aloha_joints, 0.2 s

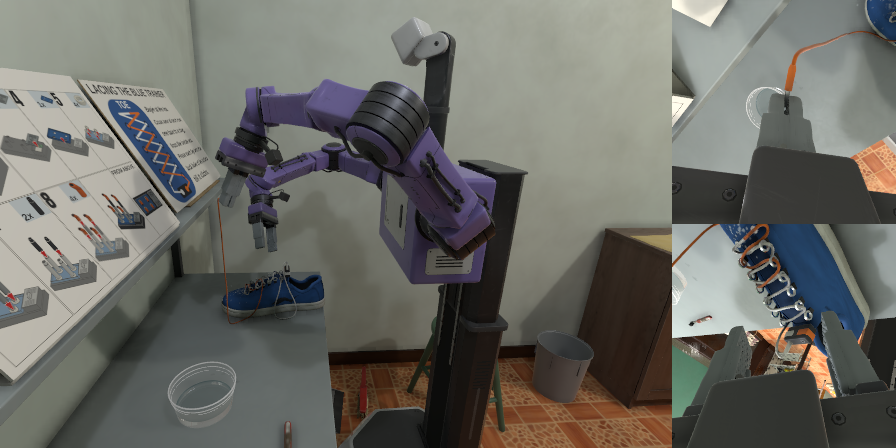R joints 105 58 69 106 -31 -73 79, 474 -144 167, -11 58 -81, -44 -76 -48, 60. L joints 138 29 67 97 -42 -96 32, 530 97 371, 40 4 -92, -77 -52 -36, 2. Torso joints 738. Base. Camera 379 862 567, -11 -94 -31, -99 10 2
[2.417, 0.513, 1.170, 1.699, -0.730, -1.669, 0.556, 0.02, 1.837, 1.016, 1.205, 1.842, -0.542, -1.279, 1.380, 0.64, 0.738, 0.000, 0.000, 0.000]

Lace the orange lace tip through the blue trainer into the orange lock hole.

[2.406, 0.661, 1.052, 1.859, -0.851, -1.533, 0.788, 0.00, 1.809, 1.037, 1.245, 1.873, -0.652, -1.297, 1.111, 0.64, 0.738, 0.000, 0.000, 0.000]
